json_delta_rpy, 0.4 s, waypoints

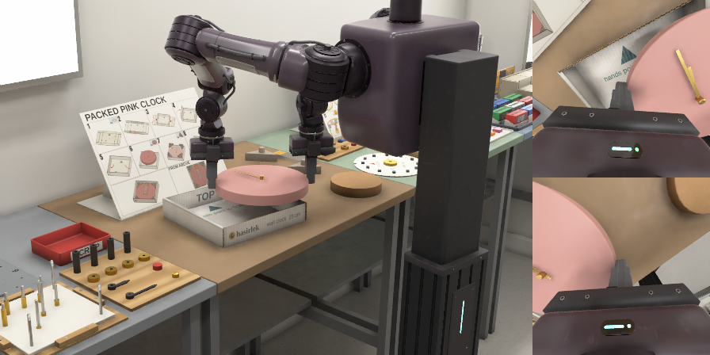R 373 -23 92, -1 -1 -100, -48 -88 1, 0. L 505 209 90, 0 1 -100, -49 -87 -1, 0. Base. Camera -1103 1330 802, 73 -59 -33, -63 -78 1

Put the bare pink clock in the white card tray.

{"right": {"position": {"x": -14.1, "y": 92.0, "z": 1.6}, "rotation": {"roll": 0.7, "pitch": -0.4, "yaw": -11.8}}, "left": {"position": {"x": 24.8, "y": 55.0, "z": 1.1}, "rotation": {"roll": -0.6, "pitch": 0.2, "yaw": -11.7}}, "base": {"forward": 0.0, "left": 0.1, "turn_left": 0.0}}
